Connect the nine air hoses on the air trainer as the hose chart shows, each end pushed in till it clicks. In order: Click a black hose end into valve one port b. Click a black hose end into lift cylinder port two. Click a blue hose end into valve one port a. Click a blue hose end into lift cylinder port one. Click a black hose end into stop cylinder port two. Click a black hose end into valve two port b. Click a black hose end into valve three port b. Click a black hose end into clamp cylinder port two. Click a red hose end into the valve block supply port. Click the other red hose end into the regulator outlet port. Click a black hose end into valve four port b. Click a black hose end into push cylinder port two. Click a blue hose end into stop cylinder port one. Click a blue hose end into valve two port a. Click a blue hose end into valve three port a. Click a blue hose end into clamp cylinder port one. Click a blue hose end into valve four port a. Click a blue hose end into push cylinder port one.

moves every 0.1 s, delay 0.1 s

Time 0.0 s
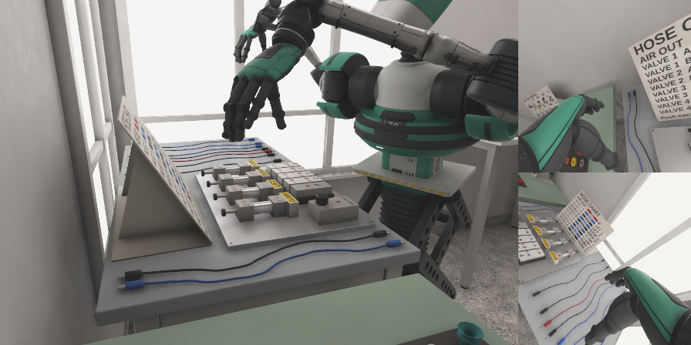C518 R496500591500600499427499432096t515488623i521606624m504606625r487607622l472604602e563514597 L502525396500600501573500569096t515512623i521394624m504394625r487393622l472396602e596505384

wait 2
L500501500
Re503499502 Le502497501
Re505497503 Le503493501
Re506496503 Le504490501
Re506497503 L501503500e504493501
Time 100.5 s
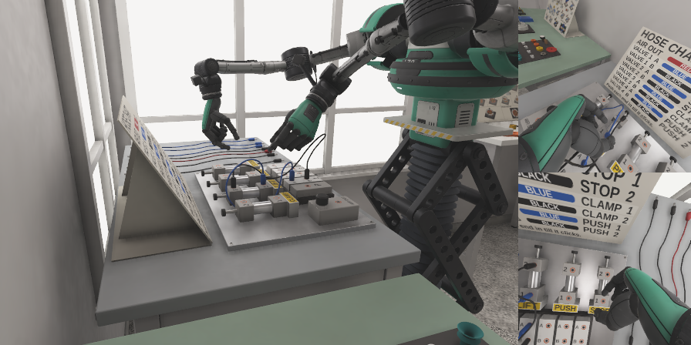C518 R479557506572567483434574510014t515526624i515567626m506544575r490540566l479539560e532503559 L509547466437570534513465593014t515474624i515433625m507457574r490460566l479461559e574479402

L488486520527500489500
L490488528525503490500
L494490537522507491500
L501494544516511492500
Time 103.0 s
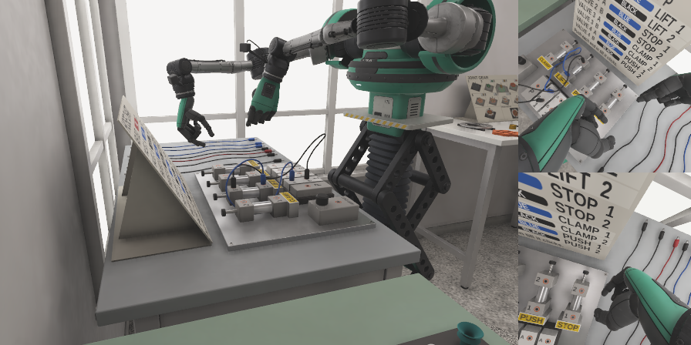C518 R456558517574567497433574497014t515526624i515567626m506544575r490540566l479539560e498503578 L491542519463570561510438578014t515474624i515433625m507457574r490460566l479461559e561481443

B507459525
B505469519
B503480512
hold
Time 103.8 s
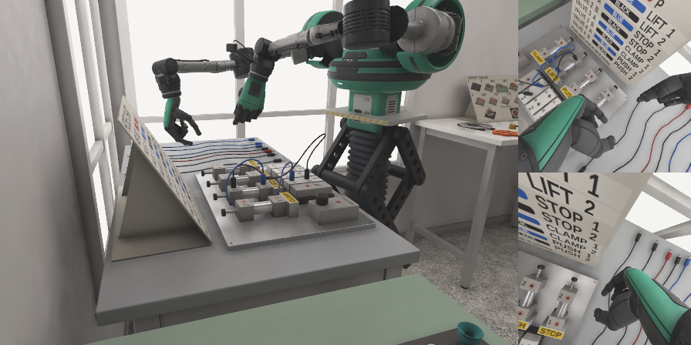C518 R449557519574567501433574493014t515526624i515567626m506544575r490540566l479539560e486503583 L483541523460570559505438578014t515474624i515433625m507457574r490460566l479461559e558481452

R499500502499500500500
R498499501495497501500 L500500501501497499500
R496496501491494503500 L503500500502494499500
R489493503485491506500 L506502501504490498500
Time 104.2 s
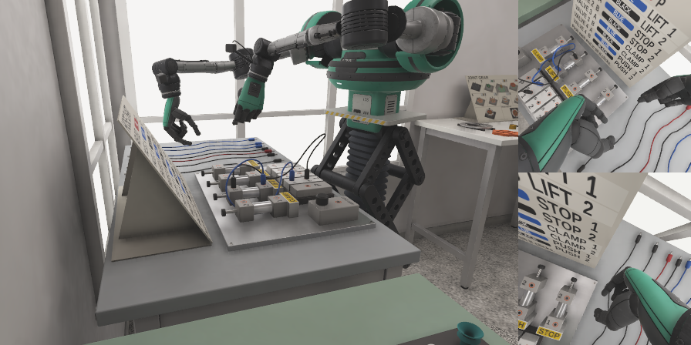C518 R447557520573568500432572485014t515526624i515567626m506544575r490540566l479539560e486504586 L483542524458570558502437577014t515474624i515433625m507457574r490460566l479461559e557482452

R482490505480488508500 L508504503505487497500
R474489507477487511500 L510506504505484496500
R470488507476487514500 L512507505505483496500
R468490507478487518500 L514509506506483496500
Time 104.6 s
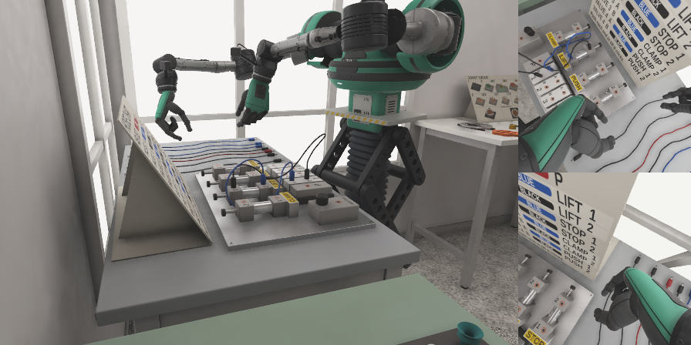C518 R437553521563577490428552453014t515526624i515567626m506544575r490540566l479539560e487505595 L487544525449568553482432571014t515474624i515433625m507457574r490460566l479461559e557484452

R468491506480488520500 L515509507507483496500
R468494506482489522500 L517510506506483496500
R469497506483490524500 L517510506506483496500
R471499504486490526500 L517510507506484496500
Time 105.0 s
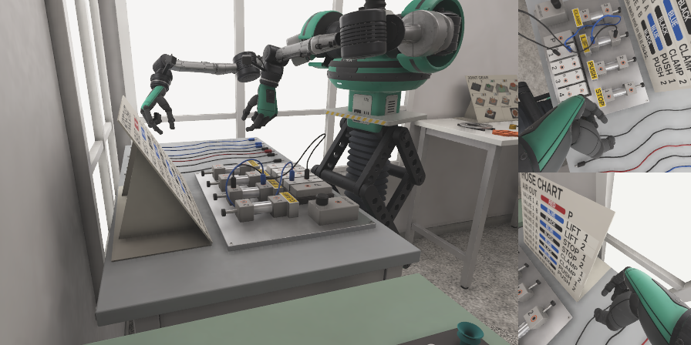C518 R423551523539589477428514432014t515526624i515567626m506544575r490540566l479539560e488508601 L493548527441566545462427557014t515474624i515433625m507457574r490460566l479461559e557488452

R473501503489491528500 L517510508506484496500
R476504502493491529500e505508510 L517510507506484496500
R478507501496491529500 L517510507506484496500
R481509500499490529500 L516509506505485496500
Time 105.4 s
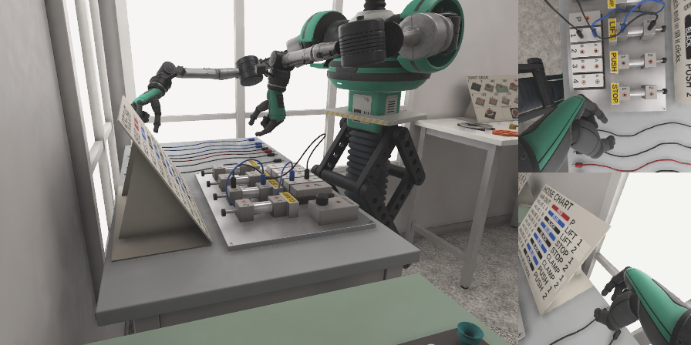C518 R411552524505595470440479423014t515526624i515567626m506544575r490540566l479539560e490511604 L500552530435566536447425540014t515474624i515433625m507457574r490460566l479461559e557492453

R484511499501490529500 L515508506505486496500
R487512499504489529500 L513508505505486497500
R489513498506488528500 L512507505505487497500
R492514497508487527500 L511507505505488497500
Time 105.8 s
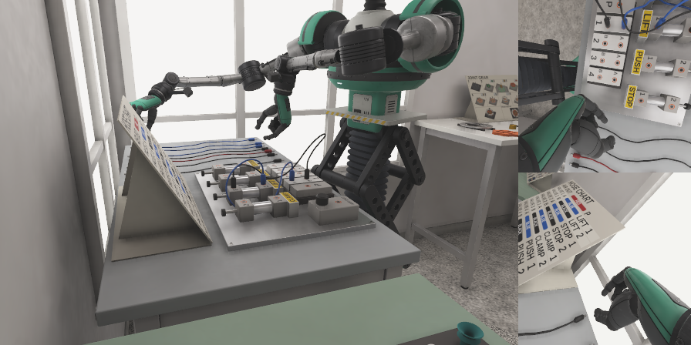C518 R404557524471592472466463413014t515526624i515567626m506544575r490540566l479539560e493516604 L505556532431567527437426523014t515474624i515433625m507457574r490460566l479461559e558496453

R494516497509487526500 L511506505505488497500
R495517497511486525500 L510505504504488497500
R496518497512485524500 L509504504504489497500
R498519497514484523500 L507504504504490498500
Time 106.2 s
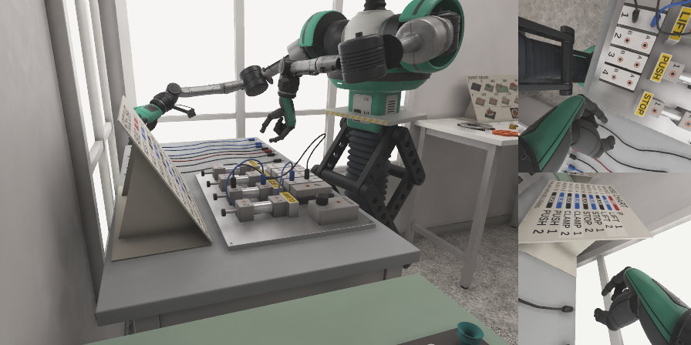C518 R400563523445580477497470405014t515526624i515567626m506544575r490540566l479539560e495521601 L509558533430569520431428507014t515474624i515433625m507457574r490460566l479461559e558499454

R499520497515484522500 L506504503504490498500
R501520497515484520500 L505503502503490498500
R501519498514485517500 L504502502503491498500
R501517499509490511500 L503501502503493498500
